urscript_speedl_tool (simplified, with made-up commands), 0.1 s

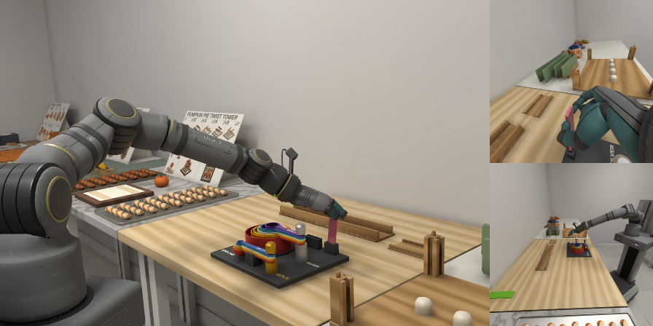R 183 337 1078, 56 65 52, 60 12 -79, 10, tips 15 23 91, 15 53 92, 5 37 53. Base. Camera 444, -1 19 98, 100 6 0

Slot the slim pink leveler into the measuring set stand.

speedl(in_tool([-0.006, -0.032, 0.011, -0.22, 0.00, -0.25]), a=5)
rq_move(255)
set_thumb([0.000, 0.000, 0.000])
set_index([0.000, 0.000, 0.000])
set_middle([0.000, 0.000, 0.000])
set_base([0.000, 0.000, 0.00])
